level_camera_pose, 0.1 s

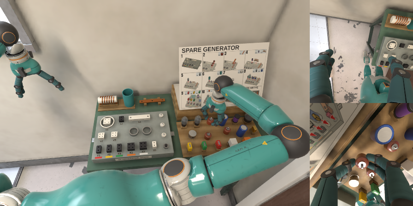R 265 736 538, 0 100 0, 77 0 -64, 22, tips 0 -20 145, 12 19 146, -12 20 146. L -451 511 521, 0 100 0, 98 0 18, 126, tips 0 75 145, 12 -74 147, -12 -74 147. Base. Camera 1621, -1 75 66, 100 1 0
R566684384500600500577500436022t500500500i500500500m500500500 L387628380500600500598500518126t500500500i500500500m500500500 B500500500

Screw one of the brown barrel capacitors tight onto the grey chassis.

R563674385500600501584500445007t500518493i500486496m500485495
